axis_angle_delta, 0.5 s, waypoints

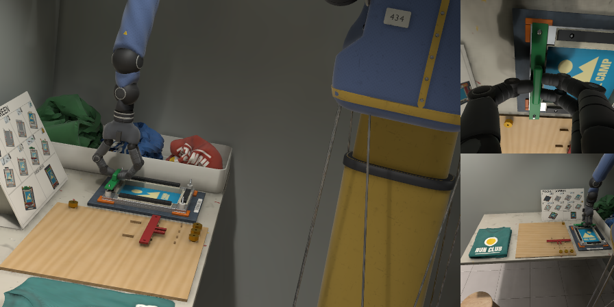R 171 -788 60, 2 1 -100, -30 95 0, 8, tips 0 -17 158, 15 14 159, -15 14 159. Camera 2032 233 803, -90 -33 -28, -38 92 15

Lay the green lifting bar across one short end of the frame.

position: 0.0 0.0 -0.6; rotation: 0.44 -0.90 0.01 0.5; gripper: 0.0; thumb: 0.0 1.0 -0.5; index: 0.0 -0.9 -0.4; middle: 0.0 -0.8 -0.4
